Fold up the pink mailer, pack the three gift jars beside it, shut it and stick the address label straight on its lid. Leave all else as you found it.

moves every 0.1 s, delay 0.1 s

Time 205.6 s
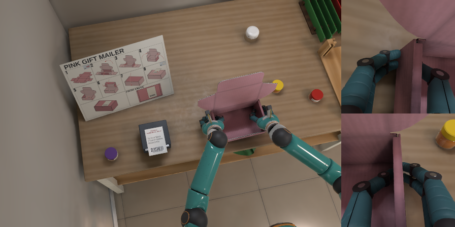C570 R593826370486569571597497523005t500488645i512510647m488510647e661799286 L541826360500579561595481524004t500517643i512497644m488495644e517787254

R500504500
L500502500500500500500
R500504500 L501501500499501505500
L501501501498502510500
L502500501498501512500t500483493i500512494m500518491
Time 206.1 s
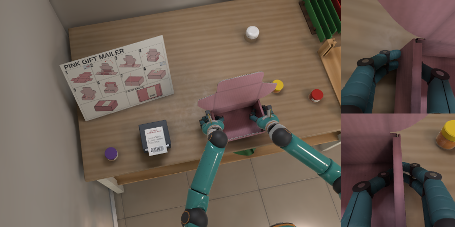C570 R593826370485568571597497523005t500488645i512510647m488510647e661799286 L541826360498579561596485523004t500517643i512497644m488495644e517786254

L502500500499500513500
L502500500500500513500
L501500500501500512500t500484494i500515493
L501500500501500508500
L500500500501500505500
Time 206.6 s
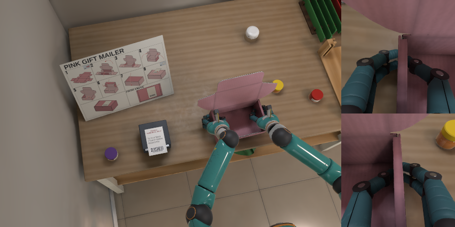C570 R593826370485569571597497523005t500488645i512510647m488510647e661799286 L542825360480577561597507522004t500517643i512495645m488496645e521784257

hold
Li500517491
hold
hold
L500502500502500502500
L500505500505500504500
